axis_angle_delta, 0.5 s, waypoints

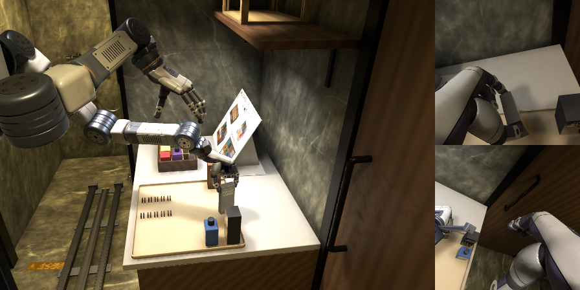R 587 91 446, 0 0 -100, 100 0 0, 96, tips 15 -12 123, 21 106 124, 4 106 125, -13 107 122, -28 104 102. L 715 218 138, 18 -29 -94, -86 -52 0, 30, tips 15 -16 124, 15 -78 125, 7 -44 68, -10 -40 61, -21 -40 55. Base. Camera 743 -685 772, -6 88 -47, 100 8 1

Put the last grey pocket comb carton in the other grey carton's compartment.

right position: 0.0 0.0 0.0
left position: -0.7 6.4 8.3; rotation: 0.01 -0.02 1.00 10.7; gripper: 1.5; thumb: 0.0 -1.2 -0.2; index: 0.1 1.2 -0.2; middle: 0.0 0.0 -0.5; ring: 0.0 -0.1 -0.4; little: 0.0 -0.1 -0.4
